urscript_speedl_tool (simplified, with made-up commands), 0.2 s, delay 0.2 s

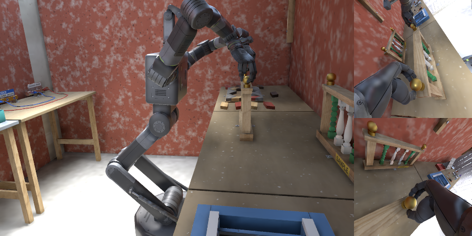R 303 180 1206, 0 100 0, 42 0 -91, 34, tips 11 21 124, 26 70 126, 5 70 125, -10 43 56, -22 41 51. L 392 177 1599, 1 100 -1, -12 1 99, 28, tips 4 -27 122, 23 -73 126, 6 -69 125, -10 -43 56, -22 -41 51. Base. Camera 1267, -2 27 96, 100 6 0

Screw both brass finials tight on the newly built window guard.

right: speedl(in_tool([0.004, 0.000, 0.001, 0.00, 0.00, 0.00]), a=5)
right: rq_move(93)
right: set_thumb([0.011, -0.051, 0.002])
right: set_index([-0.003, 0.057, 0.000])
right: set_middle([0.005, 0.061, 0.000])
right: set_ring([0.000, -0.007, 0.020])
right: set_little([-0.001, -0.003, 0.020])
left: speedl(in_tool([-0.002, 0.001, 0.001, 0.00, 0.00, 0.00]), a=5)
left: rq_move(86)
left: set_thumb([0.035, 0.083, 0.003])
left: set_index([0.000, -0.055, 0.000])
left: set_middle([0.003, -0.076, 0.004])
left: set_ring([0.000, 0.005, 0.018])
left: set_little([-0.001, 0.004, 0.022])
set_base([0.000, 0.000, 0.00])
